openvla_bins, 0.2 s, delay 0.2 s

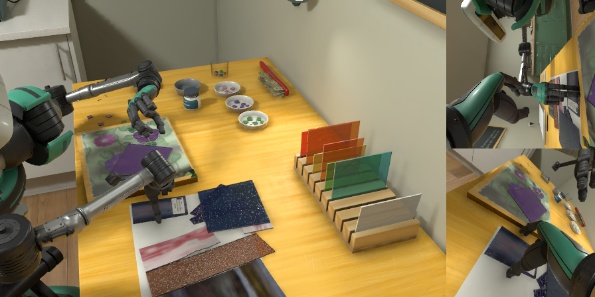R -173 145 1198, 2 82 58, -21 -56 80, 91, tips 15 -6 125, 24 99 125, 7 100 125, -10 40 66, -22 40 59. L -179 -47 1202, 54 77 -33, 60 -7 80, 34, tips 15 -23 124, 24 -71 125, 6 -71 125, -10 -40 66, -21 -39 59. Camera 816, -2 -82 -57

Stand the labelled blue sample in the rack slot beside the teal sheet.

128 129 128 128 128 128 241 128 128 128 128 128 128 128 128 128 128 128 128 128 128 128 128 128 128 128 128 128 90 128 128 128 128 128 128 128 128 128 128 128 128 128 128 128
